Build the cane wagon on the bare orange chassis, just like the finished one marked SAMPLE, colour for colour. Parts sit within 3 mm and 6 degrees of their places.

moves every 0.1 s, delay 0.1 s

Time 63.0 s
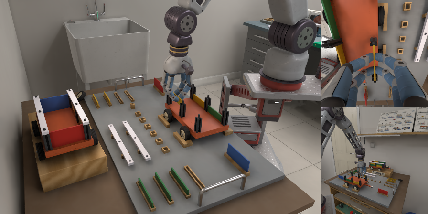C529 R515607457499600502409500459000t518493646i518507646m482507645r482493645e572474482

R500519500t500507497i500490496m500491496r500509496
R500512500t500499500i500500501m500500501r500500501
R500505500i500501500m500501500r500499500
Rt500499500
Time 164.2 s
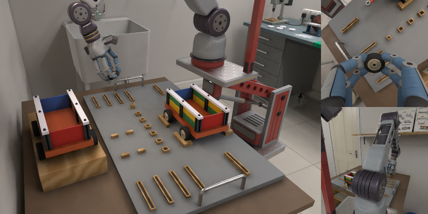C529 R457603497536593505477514404030t519477646i518523645m482522645r482477646e497484530

R570504484505529513500
R570507484505529513500t499521492m500469486r500533485
R569508484505529513500
R566510484505527513500
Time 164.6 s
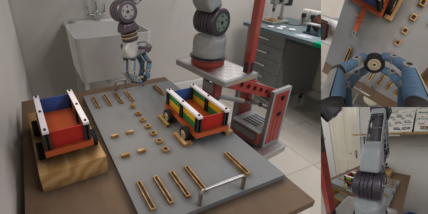C529 R485605491518598501438512422030t519477645i518523645m482522645r482477646e519471531

R561510486505526512500i500470487r500532485
R552511488504522510500
R541510490503518508500
R526508493501512505500
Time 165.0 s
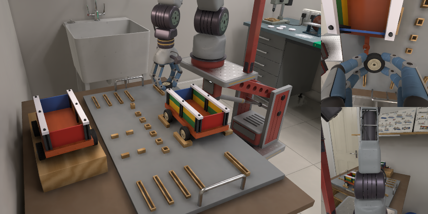C529 R509609486501600504414503448030t519477646i518523645m482522646r482477646e535467528

hold
Rt499513496i500479493m500478492r500523492
R500499500500500499500
hold
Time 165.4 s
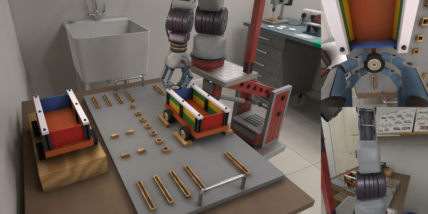C529 R516611485497600505409499458030t519477646i518523645m482522646r482477646e539467525

R500500500
R499501500
R500505500499500499500i501480493m501479493r501523492
R501508500498500499500
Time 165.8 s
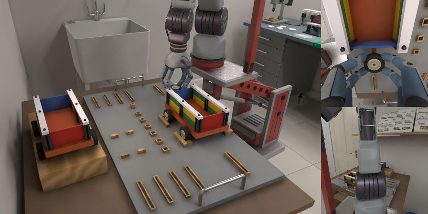C529 R516611485497600505409500458031t519476646i518523646m482522646r482476646e538467525

R501510501
R500510500
R500513500
R500516500m501478491r501523491
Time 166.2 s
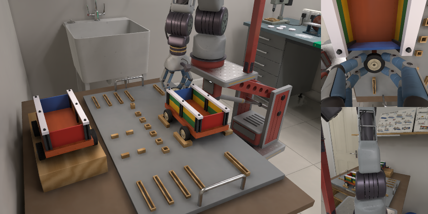C529 R516614485498600503409500458031t518476646i518523645m482523646r482477646e537468523

R501512500t500516494i501476491m501475490r501526489
Rt500513496i501481493m501480492r501522492
hold
Rt500515495i501477492m501476491r501525491
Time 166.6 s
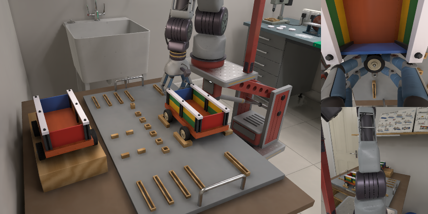C529 R516618485498600503409500458030t519477646i518523646m482523646r482477646e535470519

Rt500517494i500475490m500474489r500527489
R500500500t500508498i500487496m500487496r500514496
R500501500t500499500i500499500m500500501r500500501
Ri500501500m500501500r500499500
Rt500499500
Rt500499500i500501500m500501500r500500499
Rt500499500i500501500m500501500r500499500
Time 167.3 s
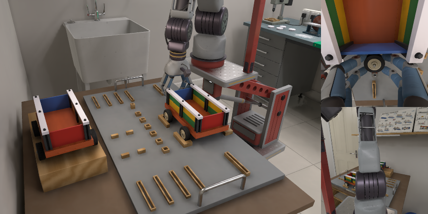C529 R516618485498600503409500458034t519475646i518525646m482525646r482475646e535470519

Rt500494500i500505500m500506500r500494500
Rt499491500i500509500m500510500r500490500
R500498500t499493500i500509500
R499490500499500499500i500505500m500505500r500496500
